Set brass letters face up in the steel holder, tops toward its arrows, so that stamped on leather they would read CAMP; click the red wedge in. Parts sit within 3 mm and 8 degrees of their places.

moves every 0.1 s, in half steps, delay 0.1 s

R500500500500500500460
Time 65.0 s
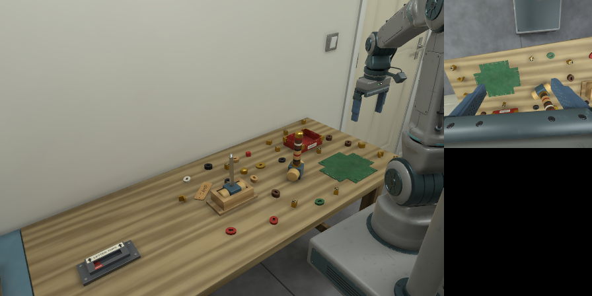C530 R619613497500600500415500448110e614518417

R490500510500500500460
R479502524500498500460
R461504545500496500462
R447506562500496500500
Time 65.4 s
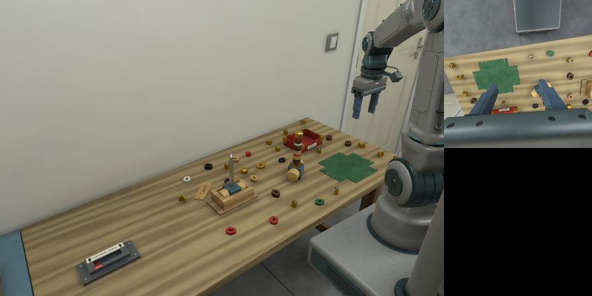C530 R616614500500600499415500447053e614519419

R437506575500496500500
R431506581501494501500
R428506584501494501500
R428504584500494500500
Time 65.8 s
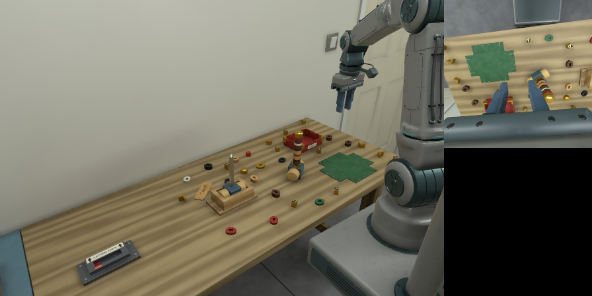C530 R603615515500600500417500444034e610521433

R428504584500494500500
R427506582501494501500
R427506582501494501500
R428506584501494501500
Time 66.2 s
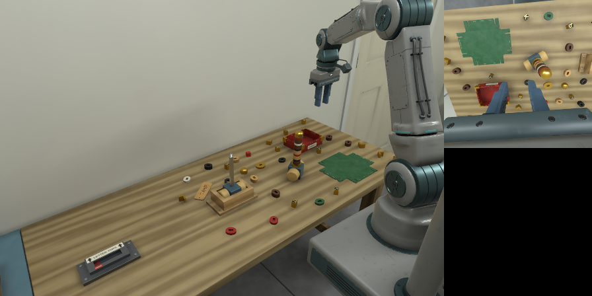C530 R588616532500600499419500441034e604528449

R428506584500494500500
R428506584501494499500
R431504581503494500500
R434504578501494501500
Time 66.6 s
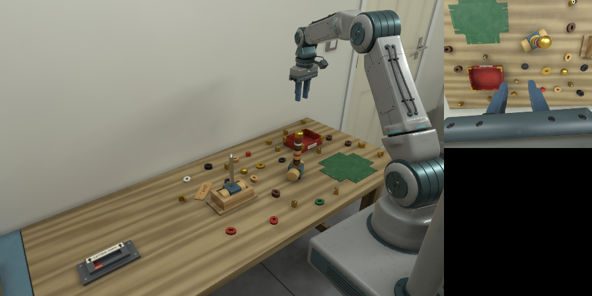C530 R573617550501600499422500437034e597539465

R444504565
R455506551500496500500
R472502531
R489500514
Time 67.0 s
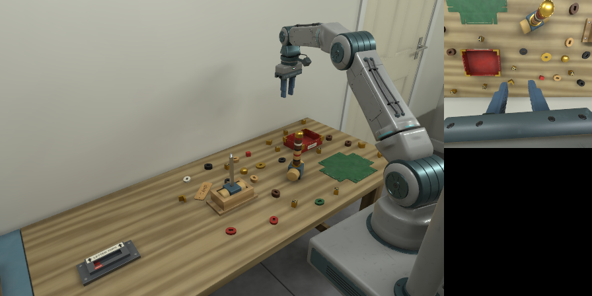C530 R563618562500600499424500435034e590553478

hold
hold
R504500499
R517506497500496500500
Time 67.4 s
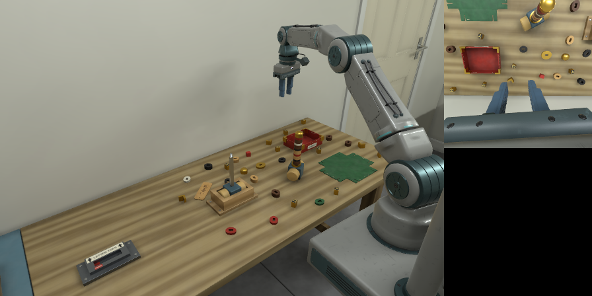C530 R562618563500600500424500435034e589556479

R537514494500492500500
R562524491501486501500
R582532488501484501500
R596538485500480500500
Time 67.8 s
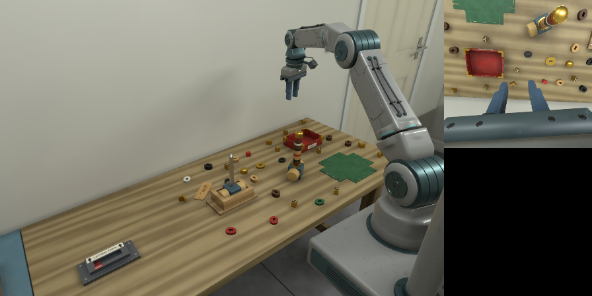C530 R571622562500600500429500430034e593553478

R602542485500478500500
R605544485500478500500
R606544484500478500500
R606544484500478500500
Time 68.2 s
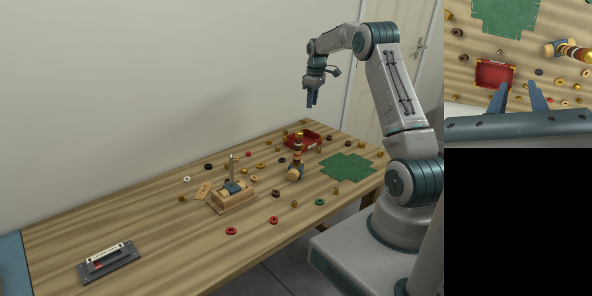C530 R592630558500600500440500420034e603547475

R606546484501478499500
R606546484501478499500
R605546483499478499500
R606546484499478499500
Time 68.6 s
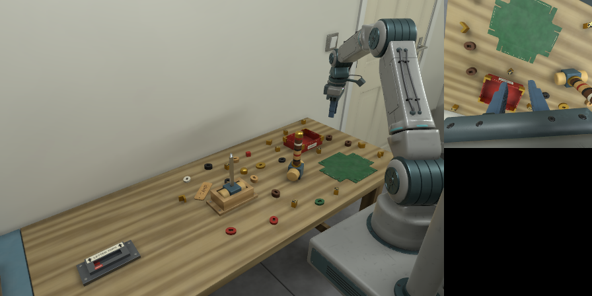C530 R613640555500600500454500411034e613545474

R605546485500478500500
R606546484500480500500
R605548483500480500500
R605550485501478499500
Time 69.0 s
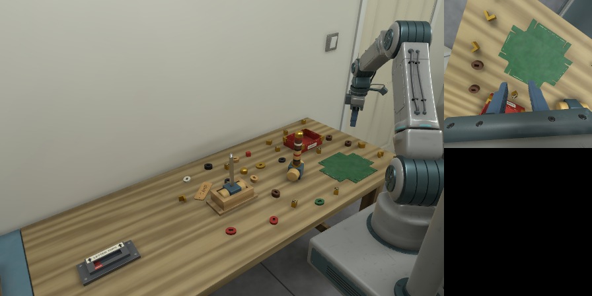C530 R632648552500600500466500406034e624547475

R605548485501478499500
R603548484500478500500
R603550484500480500500
R603552484500480500500
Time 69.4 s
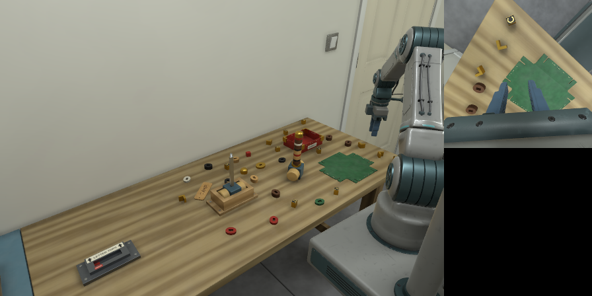C530 R653658549500600500481500402034e636552476

R602552485501480499500
R595552484501480499500
R583550487500482500500
R562546491500486500500
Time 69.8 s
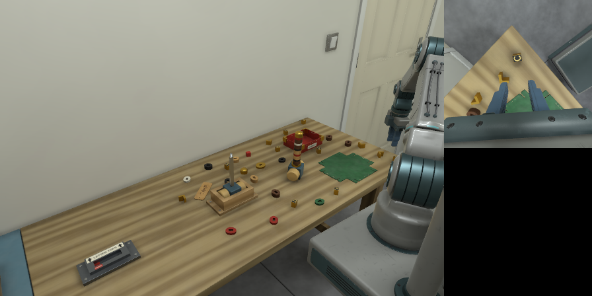C530 R676670545500600500497500400034e649559477

R542538494501492499500
R520522497501496499500
hold
R500500500
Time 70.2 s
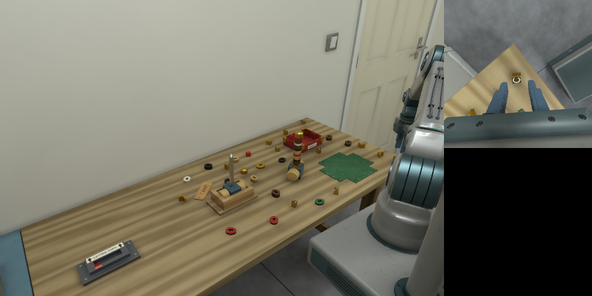C530 R683676544500600500502500400034e656566478

hold
R500502500
R497518503500498500500
R496536504500496500500
R496546504500496500500
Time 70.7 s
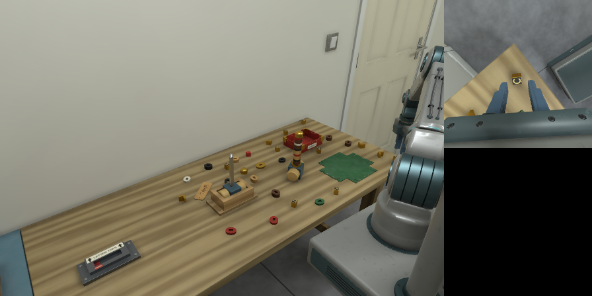C530 R683679544500600500503500400034e656566479

R500544503
R500536500
R500526500
hold
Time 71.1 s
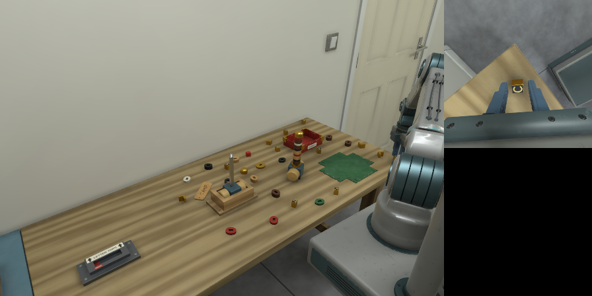C530 R683686545500600500505500400034e657572481

R500504500
hold
hold
R500500500500500500466
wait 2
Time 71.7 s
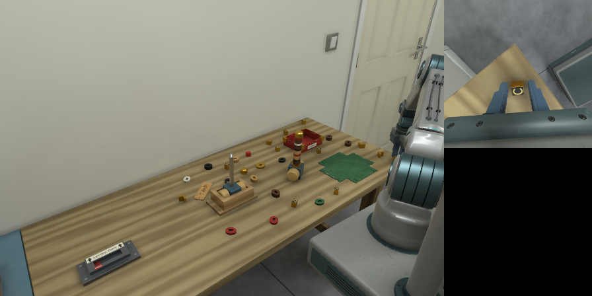C530 R683688545500600500505500400034e657573482

hold
R500488500
R497466500
R494446500500508500500
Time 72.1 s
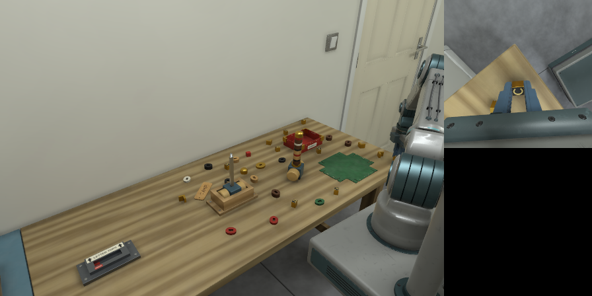C530 R683687545500600500505500400019e657573482

R487438501500522500500
R479442504500538500500
R466448506499552501500
R456458507499562501500
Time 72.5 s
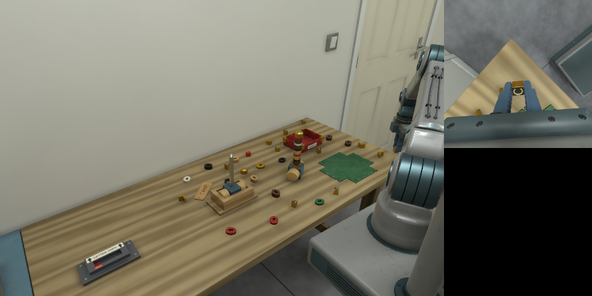C530 R680675545500600500486500401019e653565479

R448470507500566500500
R441480509500566500500
R436488510499568501500
R432494512499568501500
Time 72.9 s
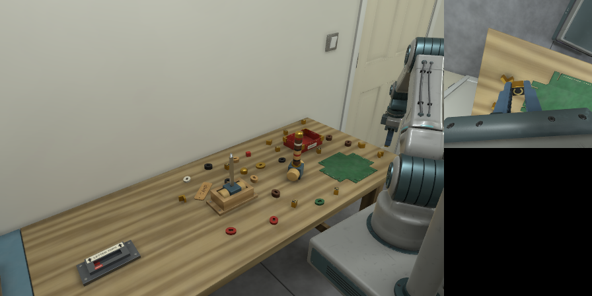C530 R669669547500600500443500418019e643560480

R427500512500568500500
R424502512500566500500
R422502513500568500500
R422504513499568501500
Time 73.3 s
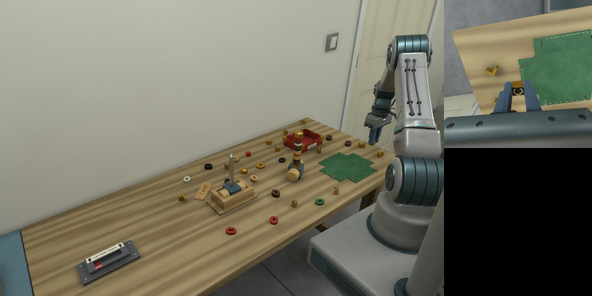C530 R654669549500600500412500453019e631558483

R419506513499568501500
R419508513500568500500
R419508513500568500500
R421506512500568500500
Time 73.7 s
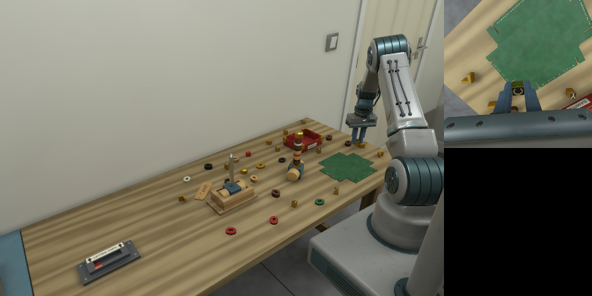C530 R638670552500600500400500500019e618558485

R424504512500568500500
R427502512500568500500
R427502512499568501500
R427500512499568501500
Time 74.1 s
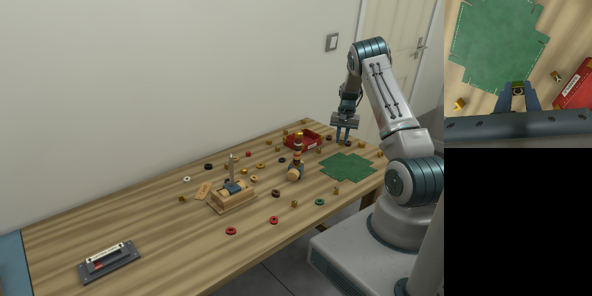C530 R623671555500600500411500546019e605560486

R427500512500568500500
R427500512500568500500
R425500510500568500500
R427500512500568500500e435522495
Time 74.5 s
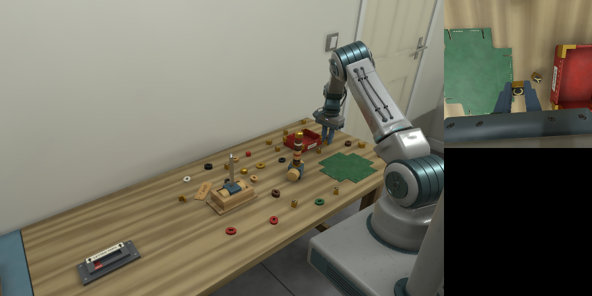C530 R608671557500600500442500582019e593563486

R424500512500568500500
R424502512500566500500
R425502510500566500500
R427502512500568500500
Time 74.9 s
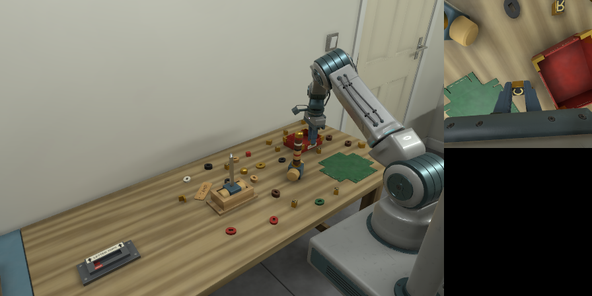C530 R592672560500600500486500599019e581568485

R425502513501568501500
R429504512500564500500
R436504510500558500500
R449504509500546500500
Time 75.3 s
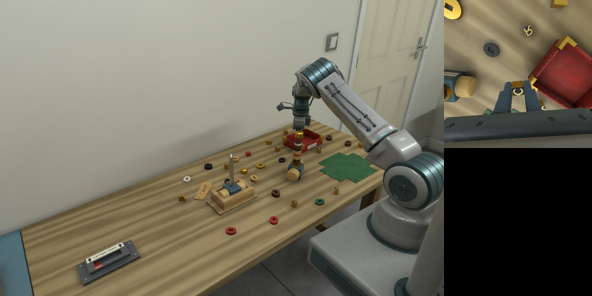C530 R577672562500600500532500595019e571574483

R463506506500534500500
R477502503500522500500
R489502500
hold
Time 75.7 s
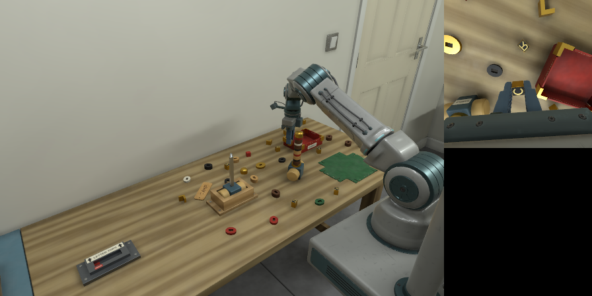C530 R570673563500600500552500586019e567579483

hold
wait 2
R500498500500502500500
B501500504
B502500512
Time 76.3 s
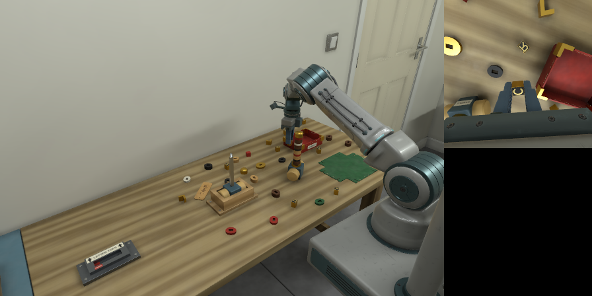C530 R570673563500600500552500585019e566579483

B504500522
B506500532
R497500500 B508500540
B509500548
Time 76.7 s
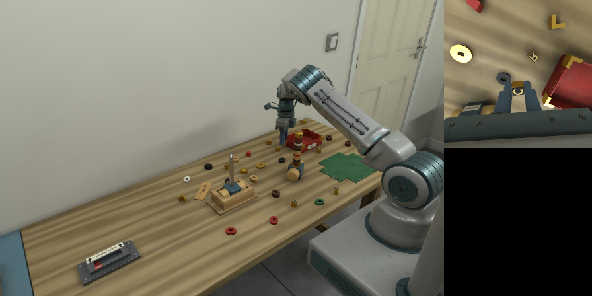C530 R561673562500600500548500588019e561579481

R499500499500498500500 B510501555
B512501561
B513501567
R497500500 B514501573
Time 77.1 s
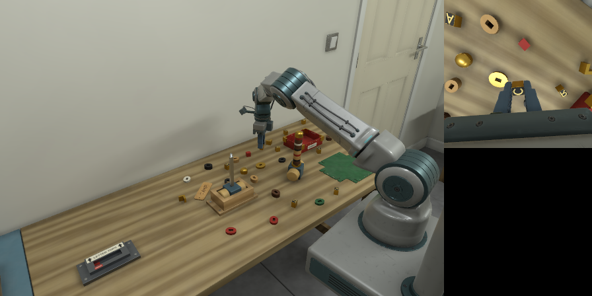C530 R534673554500600500534500594019e547579474

B515501578
B516501583
B517501585
B517502588
